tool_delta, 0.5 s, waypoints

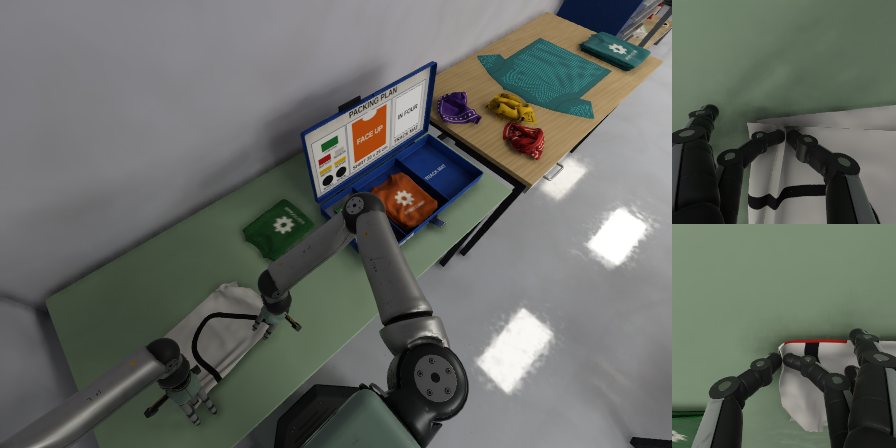R -171 1023 273, -16 98 10, -59 -1 -81, 0, tips 0 -11 144, 23 78 145, 0 7 144, -23 78 145. L -407 1033 38, -16 97 -18, -74 0 67, 0, tips 0 11 144, 23 -78 145, 0 -6 143, -23 -89 140. Base. Camera 1053, 2 85 52, 100 -3 0

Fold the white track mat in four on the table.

R496499500t500507497i500500500m500493496r500500500 L501494492500500500500t500496499i500498499m500502500r500499499 B500500500
